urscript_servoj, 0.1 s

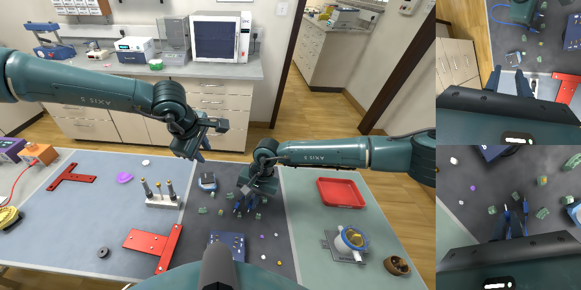R joints 79 31 -107 93 -91 66 -95, 427 -106 41, -12 10 -99, 40 91 4, 11. L joints 110 28 -115 108 -94 53 -32, 479 40 220, 31 -23 -92, -85 37 -38, 31. Torso joints 505. Base. Head 0 42. Camera 113 0 579, 74 0 -67, 0 -100 0
servoj([1.3836, 0.5363, -1.8733, 1.6159, -1.5940, 1.1497, -1.6546]) # right
rq_move(230) # right
servoj([1.9173, 0.4829, -2.0067, 1.8849, -1.6455, 0.9287, -0.5577]) # left
rq_move(182) # left
set_torso([0.505])
set_base([0.000, 0.000, 0.0000])
set_head([-0.0003, 0.7344])

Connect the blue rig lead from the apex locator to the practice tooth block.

servoj([1.4415, 0.6204, -1.8603, 1.6867, -1.5704, 1.1056, -1.6810]) # right
rq_move(254) # right
servoj([1.8502, 0.4619, -1.9693, 1.7875, -1.4840, 0.9431, -0.9686]) # left
set_torso([0.503])
set_base([0.000, 0.000, 0.0001])
